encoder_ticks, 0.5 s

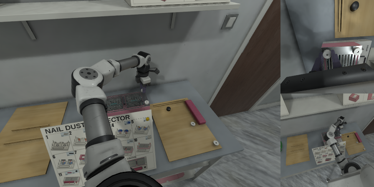R joints -19 101 108 72 73 77 -150, 841 -164 120, 0 0 -100, -98 -18 0, 26. Torso joints 677. Base. Camera 250 -17 673, 70 -15 -69, -21 -98 0
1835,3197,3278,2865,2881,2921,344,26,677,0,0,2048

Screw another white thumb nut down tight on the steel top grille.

1834,3198,3277,2863,2878,2924,347,15,677,0,0,2048
